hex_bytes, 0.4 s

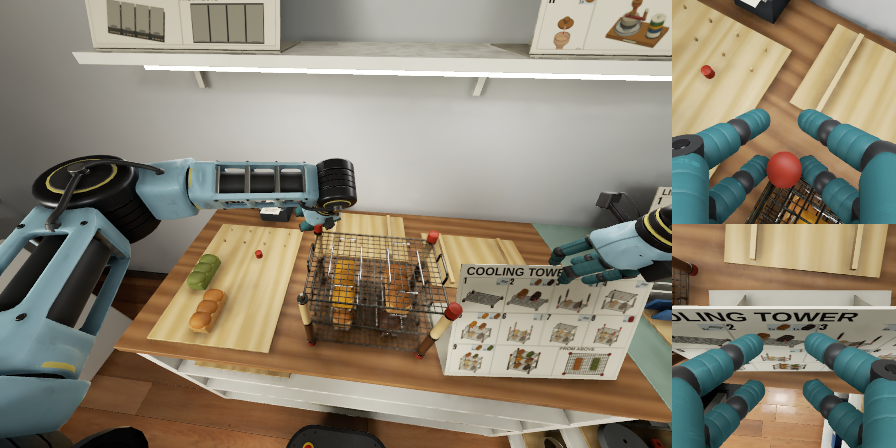R 446 356 243, 1 97 24, 100 0 -1, 26, tips 18 -21 131, 19 21 131, -19 21 131, -19 -22 131. L -53 389 422, -23 82 52, 91 0 40, 17, tips 18 17 131, 19 -17 131, -19 -17 131, -19 17 131. Base. Head 6 44. Camera 1518, 0 70 72, 100 0 0

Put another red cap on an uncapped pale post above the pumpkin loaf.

800800800800800800C438008008008008008008008008008008008007ED7FA812800800800D90800800800800800800800800800800800800800800800800800
